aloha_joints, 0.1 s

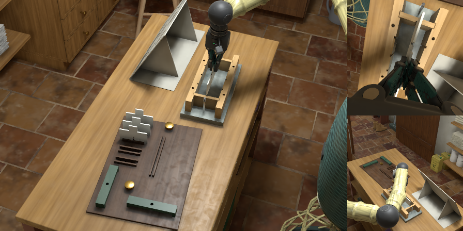R joints 128 61 56 117 105 82 -41, 638 -318 143, 1 -1 -100, 100 2 1, 3. Torso joints 526. Camera 345 1178 1415, 20 -67 -72, -95 -31 2
[2.237, 1.057, 0.972, 2.048, 1.837, 1.434, -0.709, 0.03, 0.526]

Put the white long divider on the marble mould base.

[2.230, 1.057, 0.967, 2.052, 1.829, 1.425, -0.706, 0.00, 0.526]
